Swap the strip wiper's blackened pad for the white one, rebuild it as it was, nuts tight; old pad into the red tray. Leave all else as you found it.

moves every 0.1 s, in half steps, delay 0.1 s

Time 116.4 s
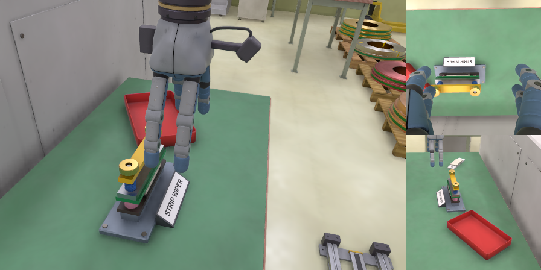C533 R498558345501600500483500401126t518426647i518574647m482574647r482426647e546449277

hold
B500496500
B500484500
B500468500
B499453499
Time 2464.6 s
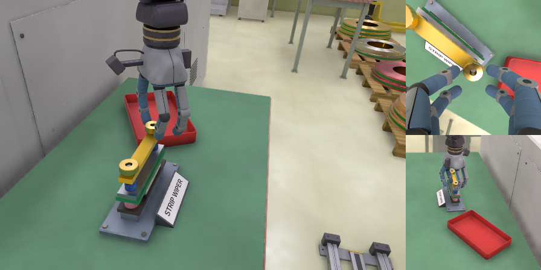C533 R487576378500600500449500586036t518474647i518526647m482527646r482474647e540456324

Rt500505500i500495500m500495500r500505500
Rt500505500i500495500m500495500r500505500
Rt500505500i500495500m500495500r500505500
Rt500501500i500498500m500499500r500501500
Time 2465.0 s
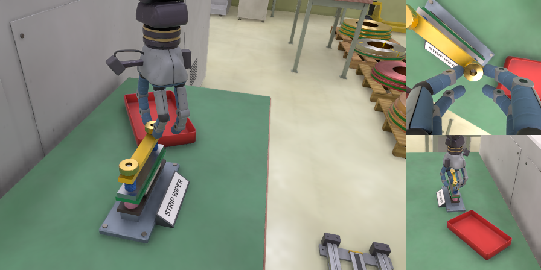C533 R487576378500600500448500586027t518479647i518522647m482521646r482480647e540456324

Rt500505498i500492497m500494498r500506498
Rt500509497i500486495m500489496r500511496
Rt500512495i500483493m500486494r500515494
R500500500500498500500m500490496r500511496
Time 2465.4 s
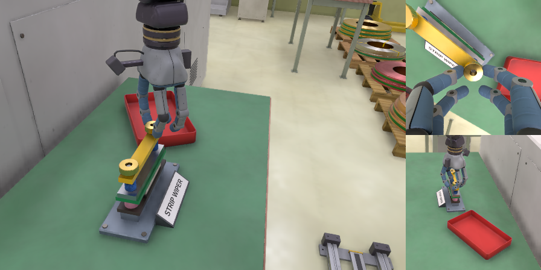C533 R487576378500600500448500586025t518480647i518521647m482514644r482487644e540456324

R500500500500490500500t500513496i500482494m500493498r500508498
R498498502500478500500
R496498504500460500500r500503499
R493500507502440500500t500511496i500483494m500498499r500501499
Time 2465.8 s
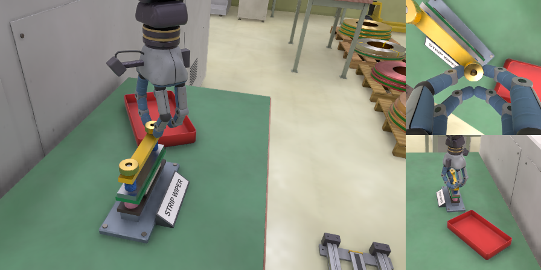C533 R487576379500600500436500577024t519481647i518521647m482507642r482494642e539456325

R489500507502416500500t500508497i500487496m500502501r500497501
R487500508500400500500t499506498i500490497m500505502r500495502
R485498508500392500500t499504499i500492498m500507503r500493503
R485498508502390502500i500494498m500507502r500494502
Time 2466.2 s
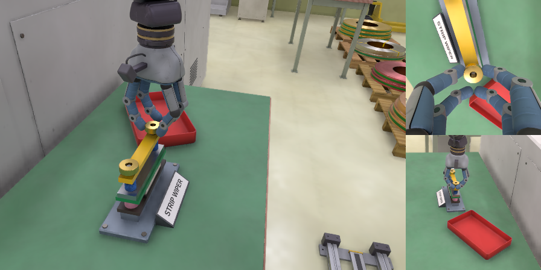C533 R484576380500600500403500523024t519480647i518520647m482511644r482490644e538458325

R484500502502390502500
R484500500500390502500
R483500494500390500500t499506498i501493498m500499500
R485500492502390500500t499509497i501489497m500495499r500504499
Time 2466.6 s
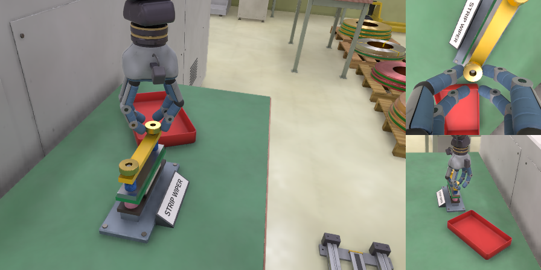C533 R481576380500600500414500449025t519479647i518520646m482515645r482486645e536458326

R487500489502390500500t499511496i501487496m500493498r500507498
R490500485502392500500i501487496m500494498
R492498485500392502500t500510497i501488497m500497499r500503499
R494498483500390500500t500508497i501490497m500501500r500498500
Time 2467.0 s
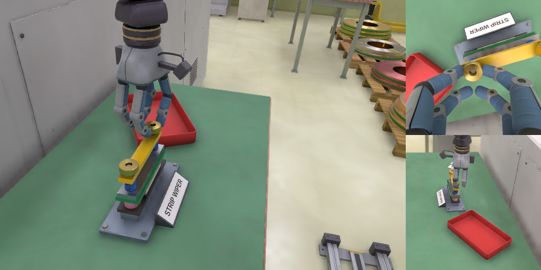C533 R479576377500600500473500404024t519480647i518520647m482509643r482492643e535458324

R498500482500390500500t499507498i501493498m500504501r500495501
R500500484502394502500t499506498i501494499m500506502r500494502
R504500485500410500500t499505499i501495499r500495502
R505500489500430500500t499506498i501493498m500502501r500498501
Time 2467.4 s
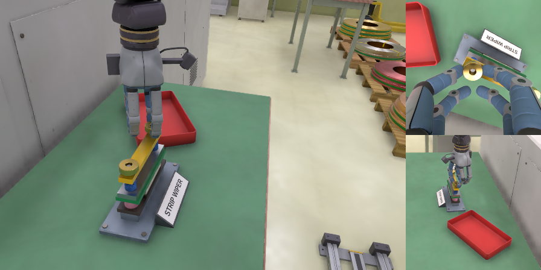C533 R479576374500600500537500407025t519479647i518521647m482513644r482487645e536457323

R501500494500460500500t499508497i501491497m500498499r500502499
Ri501491497m500498499
Ri501492497
Rt500509497i501490497m500498499r500503499
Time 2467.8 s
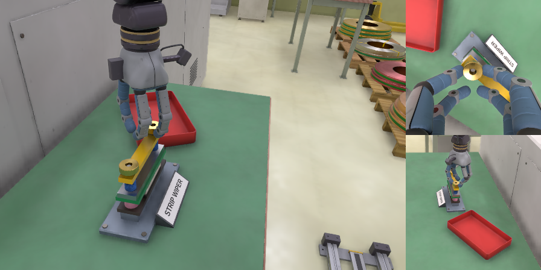C533 R480576373500600500558500418024t518479647i518520647m482512644r482489644e536457322

Rt500508497i501491497m500498499
R500500500500506500500t500502499i500497499m500499500r500501500
R498500500500514500500t500499500i500501500m500501500r500498500
R498500502500528500500m500502501r500497501
R497500506500544500500t500499500i500501500m500503501r500497501
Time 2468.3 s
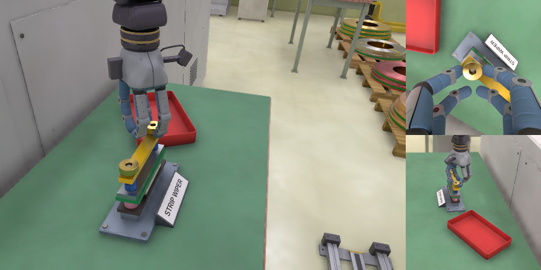C533 R479576373500600500549500413027t519478647i518521647m482512644r482488644e536457322

R497500510500574500500i500501500r500497501
R498500514498598500500t500497500i500503500m500504500r500496500
R500500518498612500500t500494500i500506500m500510501r500490501
R502500518498616500500t500493499m500512501r500488501
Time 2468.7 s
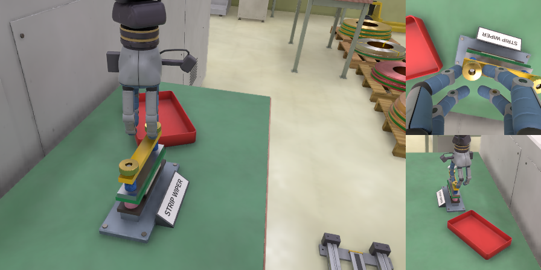C533 R479576376500600500500500400031t519476647i518523647m482515644r482485645e535458323

R506500515500616498500t500497500m500510502r500489502
R510500515500616498500m500507501
R514500513500616500500m500504501r500496501
R515500510498616500500t500501500
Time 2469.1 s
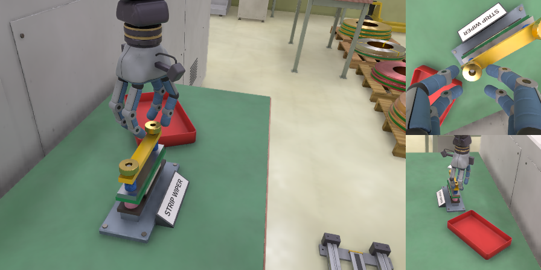C533 R480576379500600500427500431040t519471647i518528647m482526646r482474646e535458325

R515500506498616500500
R517502504498616500500
R518500500500616500500
R518500498500616500500
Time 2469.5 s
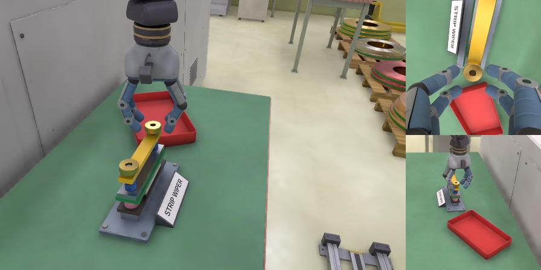C533 R484576380500600500401500516040t519472647i518528647m482528646r482472647e538457326

R515500492500616500500
R515500490498616500500
R511500487498616500500
R508500485498616500500
